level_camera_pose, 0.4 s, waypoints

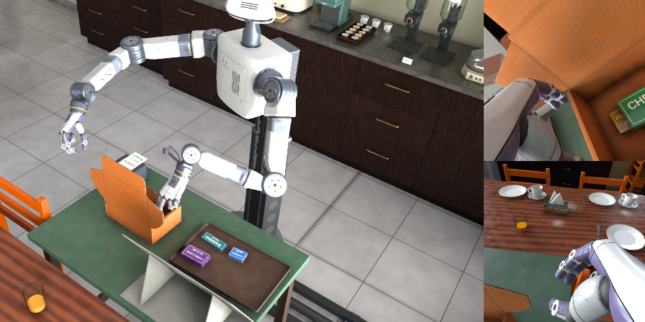R -534 1182 1524, 36 85 -39, -73 0 -68, 26, tips 15 26 125, 24 67 125, 6 67 125, -10 40 66, -21 39 60. L -181 1314 1374, 0 100 0, 58 0 82, 80, tips 15 0 124, 24 -94 126, 6 -94 126, -10 -40 66, -21 -40 59. Base. Camera 1445, 4 62 79, 100 -7 0
R366796631536585461427500432026t500500500i500500500m500500500r500500500l500500500 L455828594500600500558500582080t500500500i500500500m500500500r500500500l500500500 B500500500

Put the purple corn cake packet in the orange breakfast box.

R366795631536585461427500432026 L475829579500600500554500584080m500499500l499500499
